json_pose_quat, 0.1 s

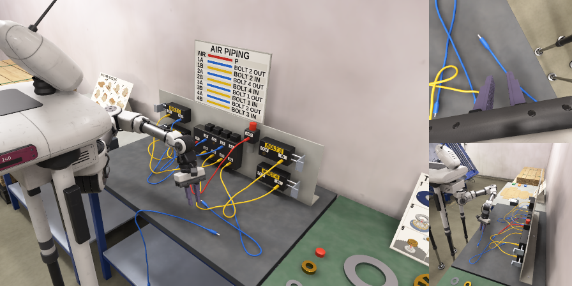R 551 -185 954, -11 -34 -93, -96 28 1, 23. Base. Camera -150 -853 1705, 69 57 -46, 65 -76 4
{"arm": {"position": [0.551, -0.185, 0.954], "rotation": [0.148, 0.590, -0.787, 0.107], "gripper": 0.023}, "base": [0.000, 0.000, 0.000]}

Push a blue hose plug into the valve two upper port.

{"arm": {"position": [0.553, -0.241, 0.947], "rotation": [0.145, 0.697, -0.687, 0.147]}}
